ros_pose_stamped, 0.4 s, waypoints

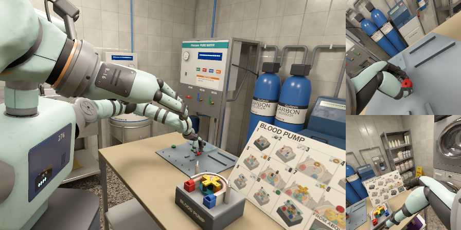R 374 -155 438, 22 80 -56, 96 -29 -4, 81, tips 13 -10 103, 18 89 104, 3 90 105. L 556 516 24, 12 -10 -99, -66 -75 0, 18, tips 13 -24 104, 20 -54 105, 5 -55 105. Base. Camera 402 -474 516, 1 96 -28, 100 0 5
right_pose: {position: {x: 0.3736, y: -0.1546, z: 0.4377}, orientation: {x: -0.715, y: -0.518, z: -0.366, w: 0.295}}
right_gripper: {position: 0.0806}
right_thumb: {thumb_x: 0.0126, thumb_y: -0.0103, thumb_z: 0.1033}
right_index: {index_x: 0.0178, index_y: 0.0890, index_z: 0.1043}
right_middle: {middle_x: 0.0034, middle_y: 0.0896, middle_z: 0.1053}
left_pose: {position: {x: 0.5563, y: 0.5161, z: 0.0236}, orientation: {x: 0.934, y: -0.350, z: 0.073, w: 0.029}}
left_gripper: {position: 0.0179}
left_thumb: {thumb_x: 0.0130, thumb_y: -0.0239, thumb_z: 0.1042}
left_index: {index_x: 0.0201, index_y: -0.0540, index_z: 0.1054}
left_middle: {middle_x: 0.0047, middle_y: -0.0548, middle_z: 0.1052}
base: {forward: 0.0000, left: 0.0000, turn_left: 0.000}

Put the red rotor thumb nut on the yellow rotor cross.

right_pose: {position: {x: 0.3736, y: -0.1546, z: 0.4379}, orientation: {x: -0.715, y: -0.517, z: -0.367, w: 0.295}}
left_pose: {position: {x: 0.5562, y: 0.5078, z: 0.0556}, orientation: {x: 0.934, y: -0.350, z: 0.073, w: 0.029}}
left_gripper: {position: 0.0030}
left_thumb: {thumb_x: 0.0140, thumb_y: -0.0399, thumb_z: 0.0992}
left_index: {index_x: 0.0189, index_y: -0.0462, index_z: 0.1033}
left_middle: {middle_x: 0.0047, middle_y: -0.0468, middle_z: 0.1022}
base: {forward: 0.0002, left: 0.0000, turn_left: 0.000}
